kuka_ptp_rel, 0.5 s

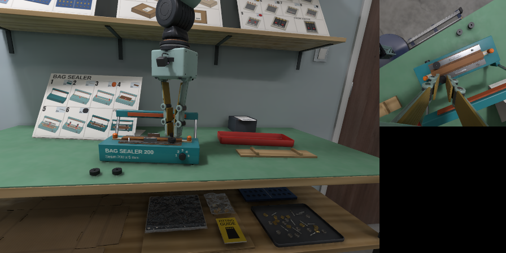R joints 44 30 115 0 35 -96, 514 -469 95, 0 0 -100, 79 -62 0, 22. Torso joints 25. Base. Camera 540 101 237, -14 -96 -23, -99 13 4

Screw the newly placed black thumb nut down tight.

PTP_REL {A1 -0.06, A2 0.03, A3 -0.02, A4 -0.18, A5 -0.06, A6 43.78}
GRIP(16.8)
